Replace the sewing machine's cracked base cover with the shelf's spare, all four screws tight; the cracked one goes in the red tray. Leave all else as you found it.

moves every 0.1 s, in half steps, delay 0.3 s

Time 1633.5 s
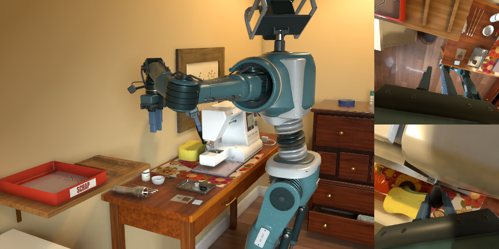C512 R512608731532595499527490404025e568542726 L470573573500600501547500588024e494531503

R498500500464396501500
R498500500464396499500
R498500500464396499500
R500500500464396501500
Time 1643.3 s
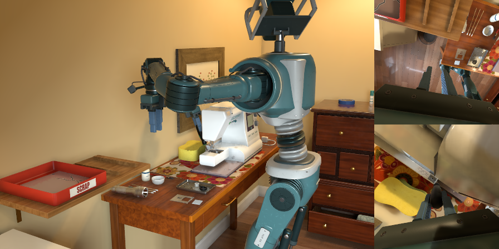C512 R512609731532595499512495401025e568543726 L470573573500600501547500588024e494532503

R502506498538606499500
R502506500536606499500
R500506500536606499500e498496498
R500506500536606499500
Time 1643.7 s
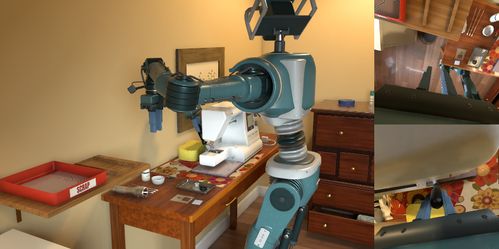C512 R512609730532595499439520423025e568543726 L470573573500600501547500588024e494532503

R500506500538606499500
R500506500538604499500
R500506502536604501500
R502506502536606501500
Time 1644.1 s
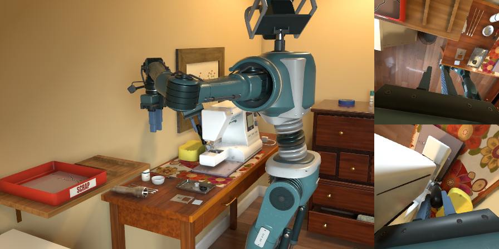C512 R511609730532595499406532485025e567542725 L470573573500600501547500588024e494531503

R502506502536606501500
R500506502536604499500
R500506502536606499500
R500502502528578499500
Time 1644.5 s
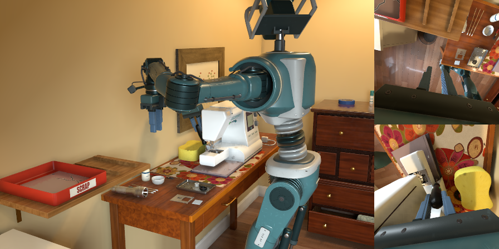C512 R511609730532595499433523570025e567543725 L470573573500600501547500588024e494531503

R502498502512536501500
R502496502494482501500
R500496500478432500500
R500498498468404499500
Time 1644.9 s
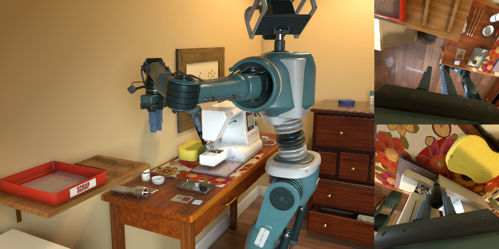C512 R511609730532595499480508598025e567543725 L470573573500600501547500588024e494531503

R500498498466398501500
R502498500466396501500
R502498500464396501500
R502500500464396499500
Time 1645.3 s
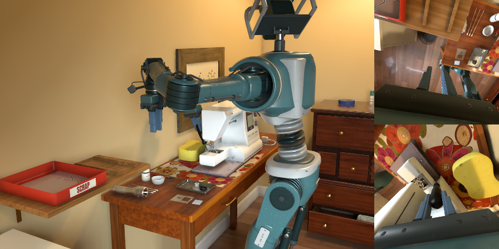C512 R511609730532595499427525564025e567543725 L470573573500600501547500588024e494531503

R500500500466396501500
R500500500466396501500
R502498502464396501500
R502498502464396501500
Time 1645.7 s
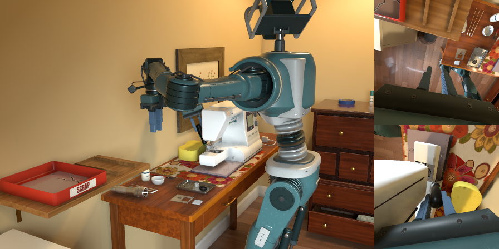C512 R512608730532595499405532497025e568543726 L470573573500600501547500588024e494531503

R500500502464396501500
R500500500466396499500
R500500500466396499500
R500500502464396501500
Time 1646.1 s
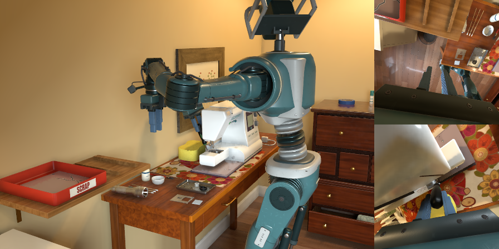C512 R512608730531595499445517418025e568543726 L470573573500600501547500588024e494531503

R500500502464396501500
R500500502464396501500
R498500502464396501500
R498500502464396501500
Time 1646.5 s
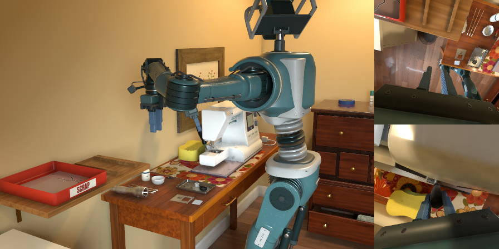C512 R512608730532595499520493402025e568543726 L470573573500600501547500588024e494531503

R498500500466396501500
R498500500466396501500
R498500500464396499500
R498500500464396499500
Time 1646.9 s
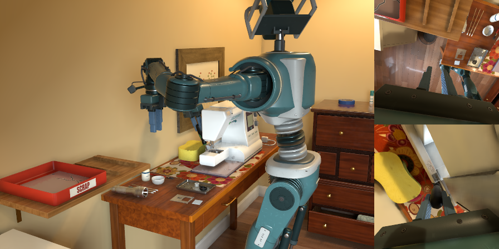C512 R512609731531595499582473450025e568543726 L470573573500600501547500588024e494531503

R498500498464396501500
R498498498464396501500
R500498498464396501500
R500500498464396501500
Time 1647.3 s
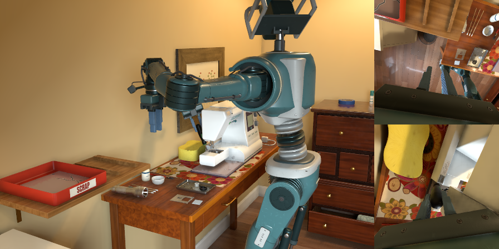C512 R511609731532595499591470530025e567543725 L470573573500600501547500588024e494531503

R500502498464398501500
R500504500474424500500
R502506500488464499500
R502508500
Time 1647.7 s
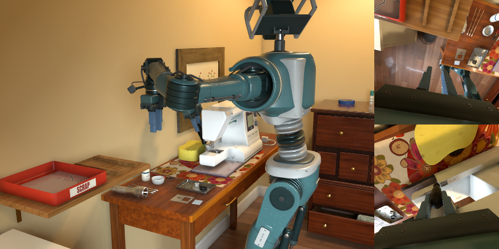C512 R511609730531595499549484586025e567543725 L470573573500600501547500588024e494531503

hold
hold
hold
R502502500
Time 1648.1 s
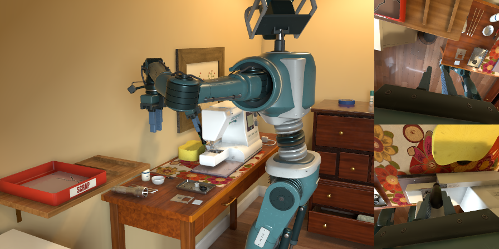C512 R511609730532595499526492596025e567543725 L470573573500600501547500588024e494531503

R500496500
hold
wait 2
R500500502
hold
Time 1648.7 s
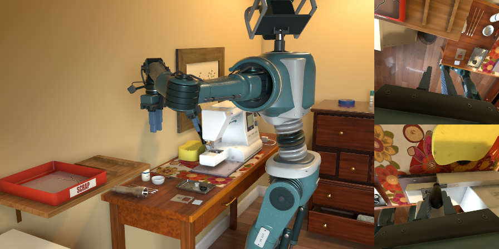C512 R511608730532595499526492596025e567543725 L470573573500600501547500588024e494531503

R500504502
R502506500
R502506500
hold
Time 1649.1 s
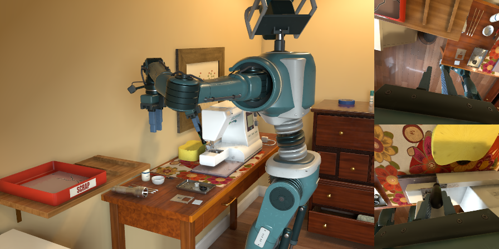C512 R511609731532595499526492596025e567543725 L470573573500600501547500588024e494531503

hold
R500504500514542501500e502492502
R502504502530586499500
R502504502536604501500
R502504502536604501500
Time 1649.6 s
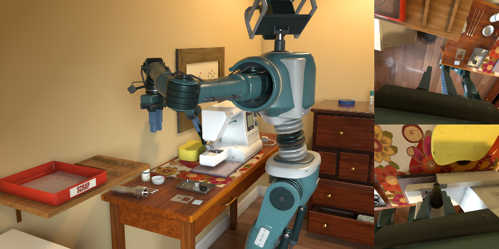C512 R511609731532595499526492596025e567543725 L470573573500600501547500588024e494531503

R502504502536604499500
R502506502536606499500
R502504502536606501500
R504504502536604501500
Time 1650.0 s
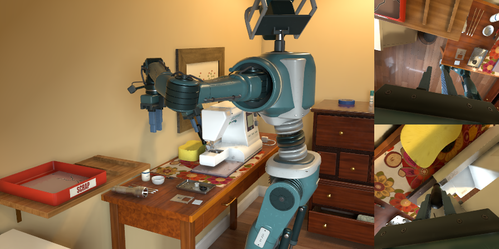C512 R511609731532595499585472544025e567542725 L470573573500600501547500588024e494531503

R502504502536604501500
R502506500536604499500
R502506500538606499500
R502504500538606499500
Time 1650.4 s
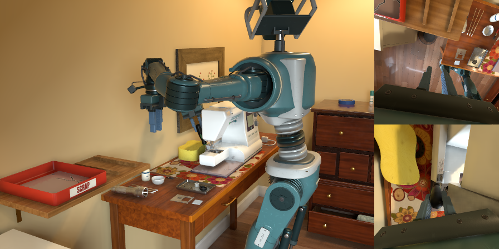C512 R512609731532595499588470463025e567542726 L470573573500600501547500588024e494531503

R502504500536604501500
R502504500536604501500
R502506500536604501500
R502506500536604499500
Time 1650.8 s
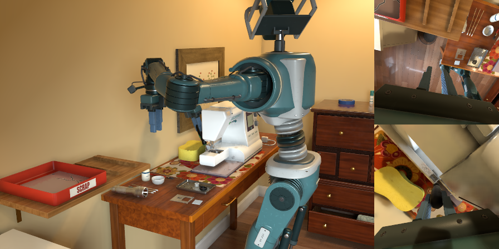C512 R512609731532595499533488406025e567543726 L470573573500600501547500588024e494531503

R500506498538604499500
R500506498538606499500
R502506500536606501500
R502506502536604501500e500498502
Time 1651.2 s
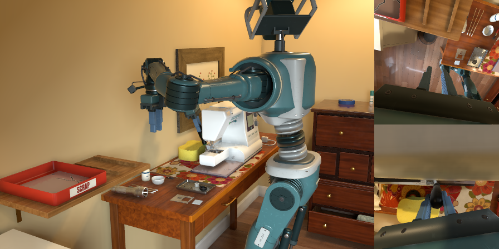C512 R512609730532595499457513411025e568543726 L470573573500600501547500588024e494531503

R500506500536604499500
R500506500536604499500
R500506500536604499500
R500506502536606499500
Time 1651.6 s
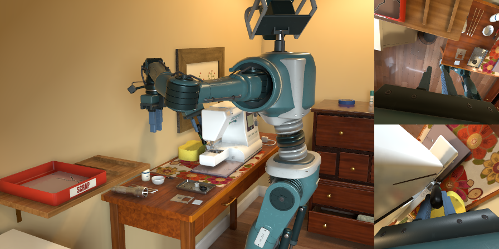C512 R512609730532595499412529463025e568543726 L470573573500600501547500588024e494531503

R500506502536604499500
R500506502536604499500
R500506502536604499500
R500504502534598499500
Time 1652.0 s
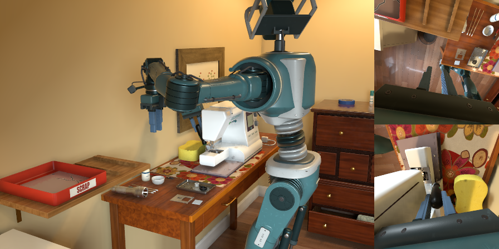C512 R511609730532595499420528553025e567543725 L470573573500600501547500588024e494531503

R502500502522562500500
R502498502506516501500
R502496500486460501500
R500496500472416501500
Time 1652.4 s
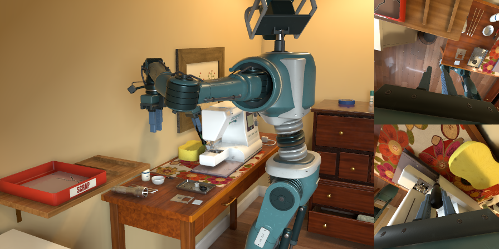C512 R511609730532595499477509597025e567544725 L470573573500600501547500588024e494531503

R500498498466400499500
R500500498466398499500
R500500500466396501500
R502498500464396501500
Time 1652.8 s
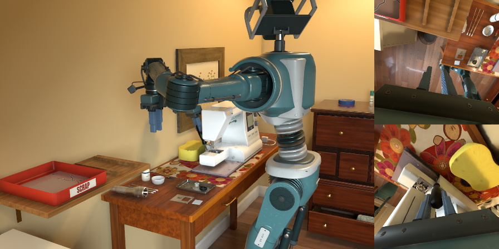C512 R511609730532595499443520580025e567544725 L470573573500600501547500588024e494531503

R502498500464396501500
R500498500466396501500
R500500502466396501500
R502500502464396501500
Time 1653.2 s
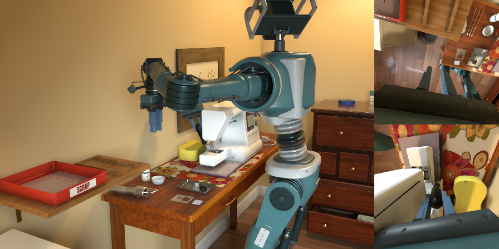C512 R512609730532595499406532510025e568543726 L470573573500600501547500588024e494531503

R502500502464396501500
R500500502464396501500
R500498502466396501500
R500498502466396501500
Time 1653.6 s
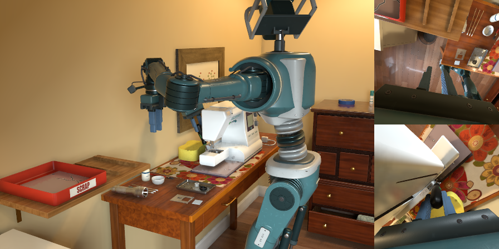C512 R512608730532595499429523433025e568543726 L470573573500600501547500588024e494531503

R500500502466396501500
R500500502464396499500
R500500502464396499500
R498500502466396501500e498490500
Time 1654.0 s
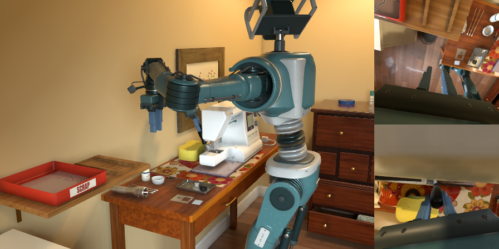C512 R512608731531595499499500400025e568543726 L470573573500600501547500588024e494531503

R498500502466396501500
R498500500466396501500
R498500500466396501500
R498500500464394499500
